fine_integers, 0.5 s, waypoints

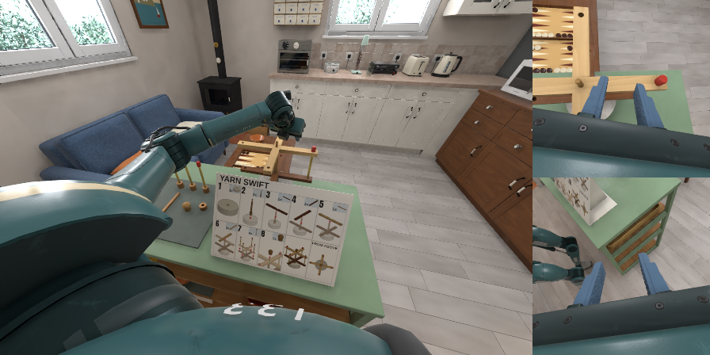R 500 -405 347, 12 73 -68, 99 -16 0, 48. L 663 308 310, 68 8 -73, 11 -99 -1, 36. Base. Head 34 40. Camera 100 47 622, 64 43 -64, 56 -83 0
49987,-40516,34661,-18922,-16008,-8281,4750,66332,30783,30981,-28746,-1507,-11434,3636,0,0,0,5901,6988

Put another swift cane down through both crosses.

49987,-40530,34642,-18931,-16010,-8275,4750,56157,46438,29391,-27300,-5699,-10751,3636,-18,18,-3,5887,6987
